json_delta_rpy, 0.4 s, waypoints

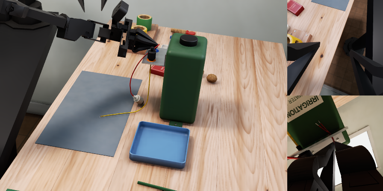R 578 -181 203, 99 -6 -14, 9 97 21, 1. L 362 255 141, 11 -59 -80, -98 6 -17, 66. Camera 474 -1377 743, 6 85 -52, 100 -2 8

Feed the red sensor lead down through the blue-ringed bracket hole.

{"right": {"position": {"x": 0.2, "y": 0.0, "z": 0.2}, "rotation": {"roll": 0.0, "pitch": -0.1, "yaw": 0.0}, "grip": 0.00}, "left": {"rotation": {"roll": 0.1, "pitch": 0.0, "yaw": 0.1}}}
